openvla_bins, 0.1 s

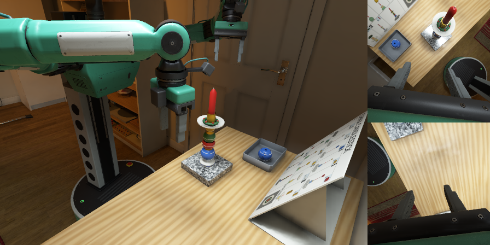R -29 20 518, -2 88 48, 60 40 -69, 60. L 159 -232 766, -7 98 16, -99 -8 11, 70. Base. Camera 541, 2 -88 -48

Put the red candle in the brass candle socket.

128 128 128 128 128 128 139 129 127 129 129 129 129 163 128 128 128
